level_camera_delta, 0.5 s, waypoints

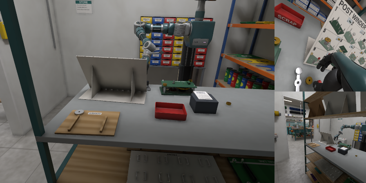R 58 358 1129, 0 100 -1, -48 -1 -88, 34, tips 15 22 124, 24 71 125, 6 72 125, -10 40 66, -21 39 60. Base. Camera 455, 1 39 92, 100 -2 0

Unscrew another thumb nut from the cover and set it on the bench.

R546480466500601499501t500500500i500500500m500500500r500501499l500500500 B500500500
